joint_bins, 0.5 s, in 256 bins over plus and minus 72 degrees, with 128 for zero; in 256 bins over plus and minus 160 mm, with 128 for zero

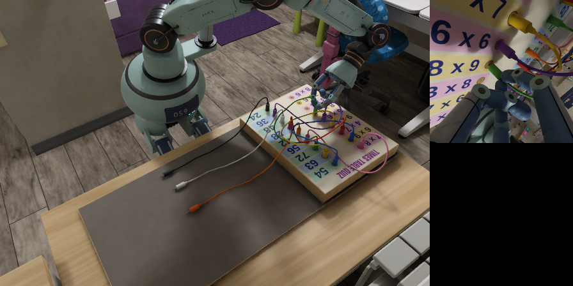R joints -47 52 63 -38 97 150, 420 288 86, 1 -74 -68, -3 -68 74, 15, tips 0 28 102, 8 4 145, -8 4 144. Torso joints 120. Base. Camera 948 -386 780, -61 34 -72, 54 84 -7

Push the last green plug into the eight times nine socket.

128 131 125 128 128 128 6 128 128 128 128 128 128 128 128 128 128 128 128 128
